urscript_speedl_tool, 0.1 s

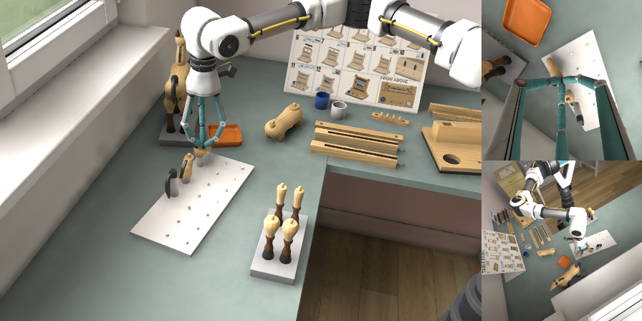R -59 710 1017, 0 100 0, 14 0 -99, 4, tips 0 -9 198, 7 4 199, -7 4 199. Base. Camera 1535, 3 60 80, 100 -5 0

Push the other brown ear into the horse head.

speedl(in_tool([-0.002, 0.005, 0.025, 0.00, 0.00, 0.00]), a=5)
rq_move(253)
set_thumb([0.000, 0.000, 0.000])
set_index([0.000, 0.000, 0.000])
set_middle([0.000, 0.000, 0.000])
set_base([0.000, 0.000, 0.00])
